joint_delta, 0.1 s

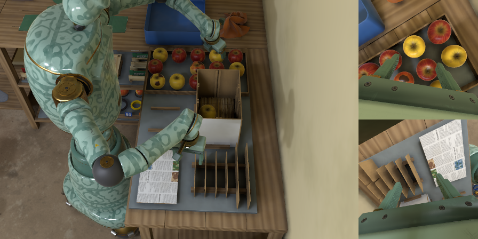R joints 98 63 -93 109 124 -106 0, 449 -318 203, -1 1 -100, -99 17 1, 78. L joints 83 43 -87 91 96 -116 -46, 549 316 132, 16 38 -91, 74 -66 -15, 84. Torso joints 339. Base. Camera 483 -1120 1454, -5 61 -79, 100 5 -2

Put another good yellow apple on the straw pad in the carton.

R500500500499500500499500 L472514498491436537492500
